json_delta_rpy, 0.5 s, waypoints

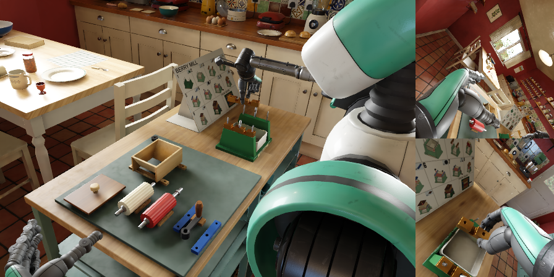R 506 -625 201, -1 -2 -100, 15 -99 1, 17, tips 15 29 124, 24 61 125, 6 61 125, -10 43 56, -22 42 51. L 410 279 322, 31 -95 8, -95 -30 12, 96, tips 15 12 123, 21 -106 124, 4 -106 125, -13 -107 122, -28 -104 102. Base. Camera 38 479 738, 42 -74 -52, -85 -52 5

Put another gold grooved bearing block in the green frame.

{"right": {"position": {"x": -32.2, "y": -63.1, "z": -4.7}, "rotation": {"roll": -0.5, "pitch": 0.2, "yaw": -9.0}, "grip": 0.02, "thumb": {"thumb_x": 1.7, "thumb_y": 19.8, "thumb_z": -6.7}, "index": {"index_x": -1.8, "index_y": -10.8, "index_z": -3.9}, "middle": {"middle_x": -0.2, "middle_y": -9.3, "middle_z": -4.5}, "ring": {"ring_x": -0.1, "ring_y": 0.2, "ring_z": -0.3}, "little": {"little_x": 0.4, "little_y": 0.0, "little_z": 0.0}}, "left": {"position": {"x": -0.2, "y": 0.5, "z": -0.1}}, "base": {"forward": 0.1, "left": -0.2, "turn_left": 0.0}}
